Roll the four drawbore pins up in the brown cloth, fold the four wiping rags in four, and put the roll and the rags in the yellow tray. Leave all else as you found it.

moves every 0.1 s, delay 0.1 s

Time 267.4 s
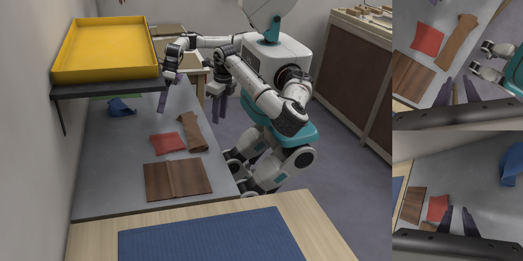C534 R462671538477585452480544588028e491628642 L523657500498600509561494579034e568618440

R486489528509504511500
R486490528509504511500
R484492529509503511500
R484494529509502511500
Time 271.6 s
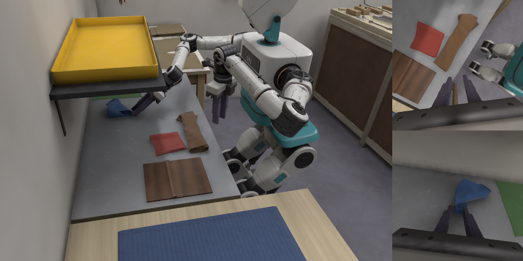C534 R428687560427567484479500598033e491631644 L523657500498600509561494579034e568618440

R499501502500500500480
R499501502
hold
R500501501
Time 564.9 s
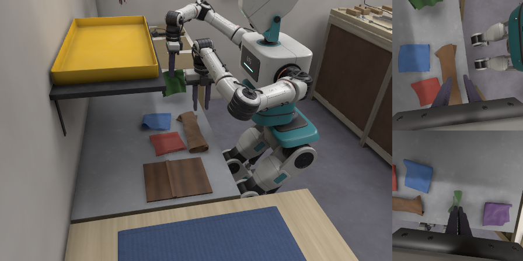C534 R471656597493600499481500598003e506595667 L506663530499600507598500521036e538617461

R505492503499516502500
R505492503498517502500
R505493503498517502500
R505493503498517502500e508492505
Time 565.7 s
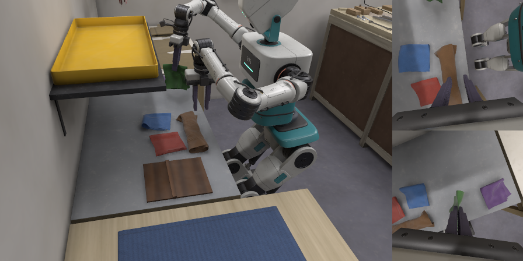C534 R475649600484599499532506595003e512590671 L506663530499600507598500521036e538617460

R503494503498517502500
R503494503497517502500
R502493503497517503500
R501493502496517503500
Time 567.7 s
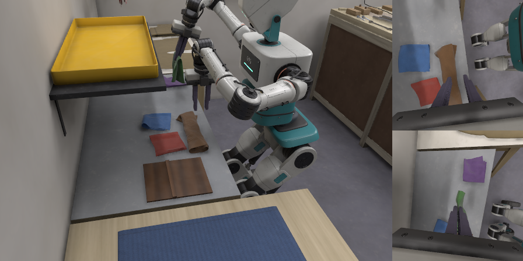C534 R477639605468595500593531520003e521584676 L506663530499600507598500521036e538617460

hold
hold
L500499500
R500497500 L500496500
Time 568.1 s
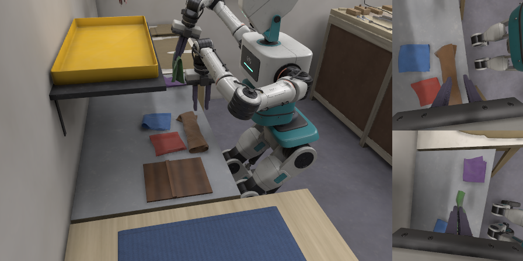C534 R477639605468595500593531520003e521584676 L506663530499600507598500521036e538617460

R500491500e500491500 L500491500e501490499
R500485500e500484500 L500486500e501484499
R500481500e500480500 L500482500e501480499
R500478500e501479500 L500478500e500479500
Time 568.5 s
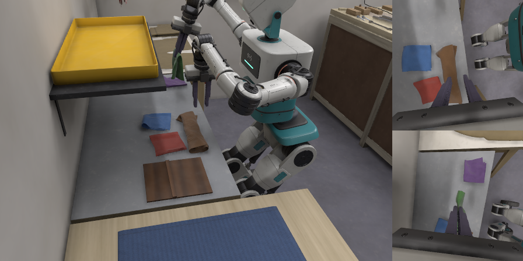C534 R477635605468595500593531520003e521580675 L506658530499600507598500521036e538613460

R500474500e501478499 L500474500e500477500
R500476500e500479499 L500476500e500479500
R500479500e500480500 L500480500e500480500
R500481500e500480500 L500481501e500481500
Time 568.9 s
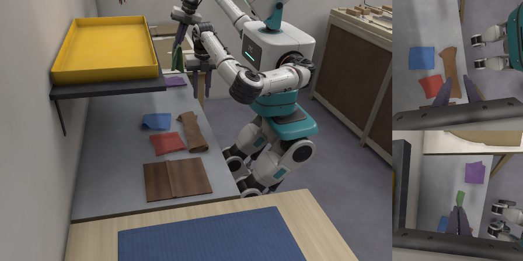C534 R477623605468595500593531521003e521571675 L506647530499600507598500521036e538603461

R500480500e500480500 L500480500e500480500
R500481500e500480500 L500480500e501480499
R500480500e500480500 L500480500e501480499
R500481500e500480500 L500481500e500481499
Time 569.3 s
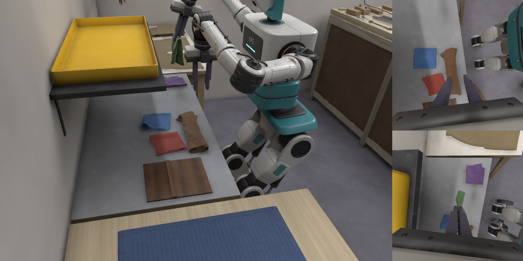C534 R477615605469595501593531521003e521562675 L506638530499600507598500521036e538594461

R500480500e500480500 L500480500e500481499
R500480500e500480500 L500480500e500480499
R500480500e500480500 L500480500e500480499
R500479500e500480500 L500480500e500480500
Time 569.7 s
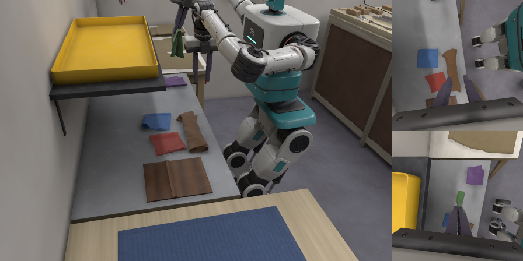C534 R477607605468595500593531521003e521553675 L506630530499600507598500521036e538585461

R500481500e500480500 L500481500e500481499
R500480500e500480500 L500480500e500480499
R500480500e500480500 L500480500e500480499
R500480500e500480500 L500480500e501480499
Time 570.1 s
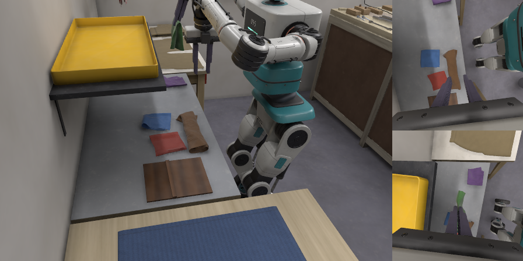C534 R477597605468595500593531521003e521544675 L506621530499600507598500521036e538577461

R500484500e500481500 L500484500e501482499
R500489500e499484501 L500489500e501486499
R500494500e499491501 L500495500e500493499
hold
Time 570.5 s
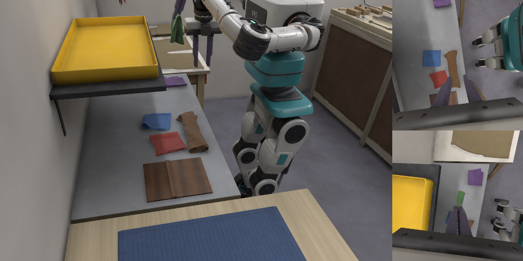C534 R477591605469595500593531520003e521536675 L506615530499600507598500521036e538569460

L500499500
hold
R500499500
hold
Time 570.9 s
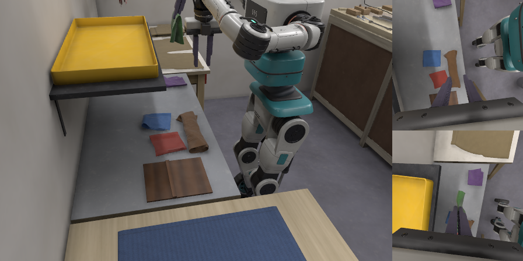C534 R477591605469595500593531520003e521536676 L506614530499600507598500521036e538568460

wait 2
R499491500500500502500
R498481499499501504500
R496472498498501506500
R494467497498500507500
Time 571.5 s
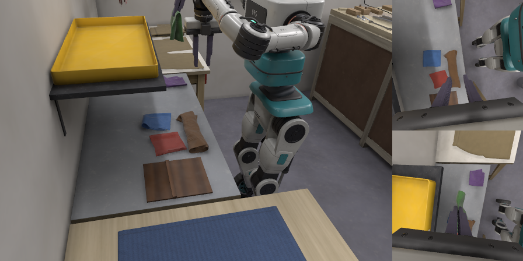C534 R476587605466594500592534520003e522535676 L506614530499600507598500521036e538568460

R491467497499500507500
R489469497499500508500e507490496
R486471497498500508500e507491496
R483471496498500508500
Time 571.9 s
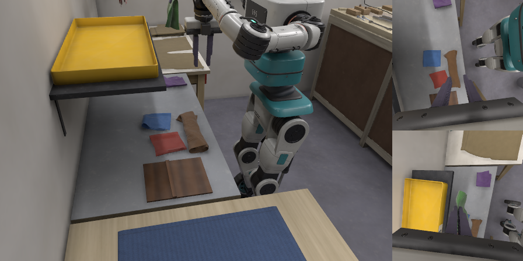C534 R473573603456590498588544519003e524531674 L506614530499600507598500521036e538568460

R477472495498500508500
R472474494498500508500
R470479493498500508500
R469485493499500509500
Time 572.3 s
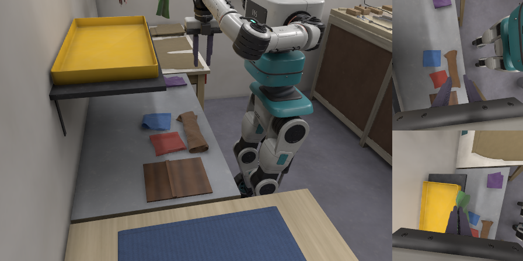C534 R465562602447585496583552518003e524528671 L506614530499600507598500521036e538568460

R468492494499500508500
R468497494498500506500e494500493
R467500493498500506500
R467499493499500506500
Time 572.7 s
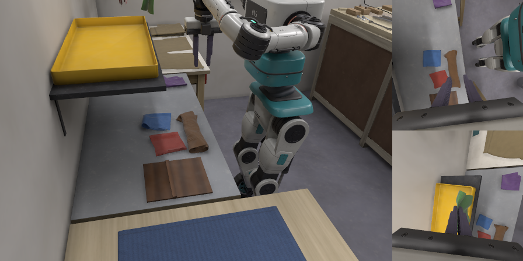C534 R451556599439579494577561517003e521528667 L506614530499600507598500521036e538568460

R466499493499500506500
R465500492499500506500
R465500492499500506500
R466500492498500506500
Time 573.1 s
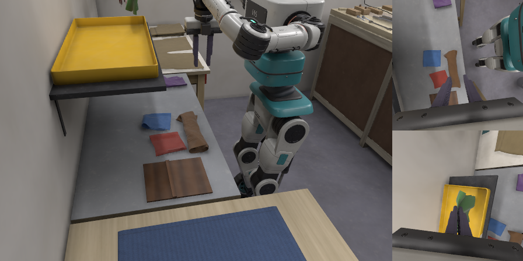C534 R434556595432573493571568515003e516529662 L506614530499600506598500521036e538568460

R467500493498500505500
R468502493499500504500
R468504493e489503483
R467506493500500503500e490504483
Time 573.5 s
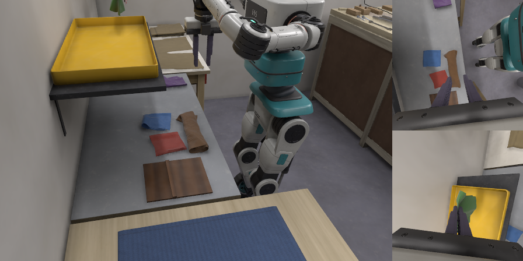C534 R420557592428568491567573514003e511531656 L506614530499600506598500521036e538568460

R468507493499500504500
R468509493
R469510493499500503500
R470511493
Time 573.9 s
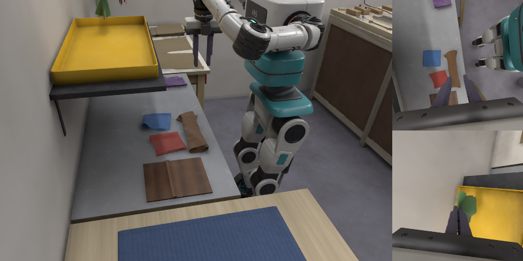C534 R407560589425566491565575514003e506534648 L506614530499600506598500521036e538568460

R472514494500500502500
R474515494
R479514496
R486510497
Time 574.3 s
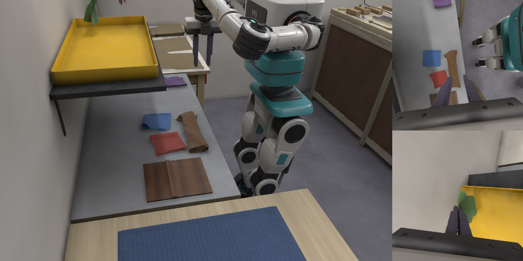C534 R393566586424565491563576513003e500540639 L506614530499600506598500521036e538568460

R494505499
hold
hold
hold
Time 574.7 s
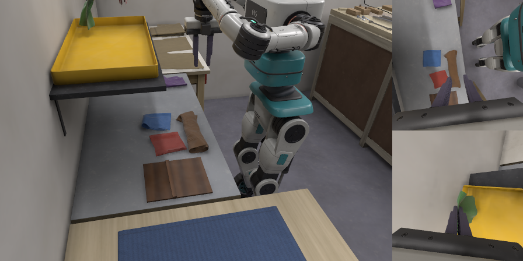C534 R389569585424564491563577513003e499542636 L506614530499600507598500521036e538568460

hold
hold
hold
hold
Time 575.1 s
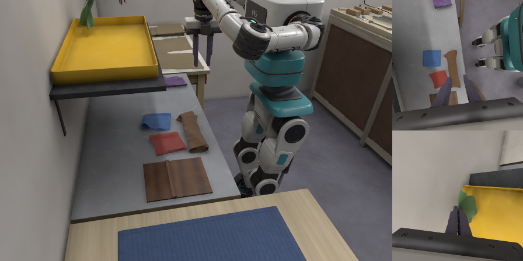C534 R389569585424564491563577513003e499542636 L506614530499600507598500521036e538568460

hold
hold
hold
hold
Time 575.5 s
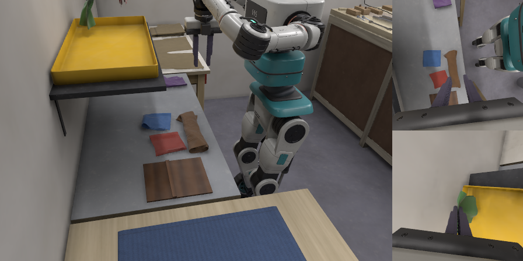C534 R389569585424564491563577513003e499542636 L506614530499600507598500521036e538568460

hold
hold
hold
hold
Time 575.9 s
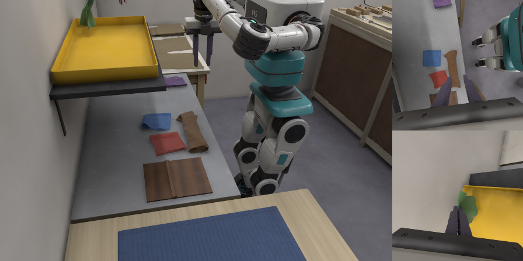C534 R389569585424564491563577513003e499542636 L506614530499600507598500521036e538568460

hold
R496502499
R492505498
R490508497
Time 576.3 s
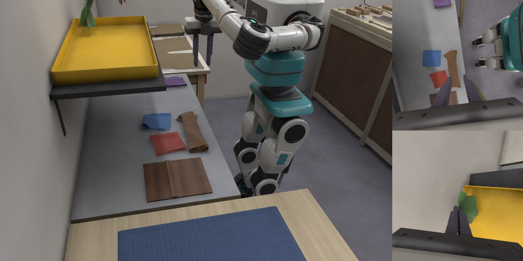C534 R388570585424564491563577513003e498543636 L506614530499600507598500521036e538568460

R491510498
R495509499
R499509500
R504509502500500500500
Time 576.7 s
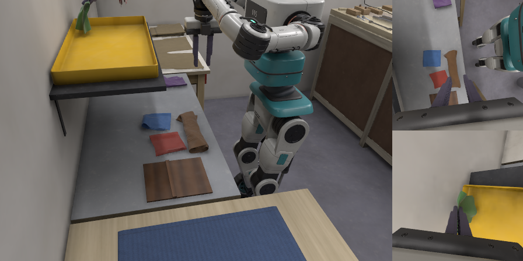C534 R385574584424564491563577513003e497545632 L506614530499600507598500521036e538568460

R508509502500500499500
R511508502
R512509502500500498500
R511509503
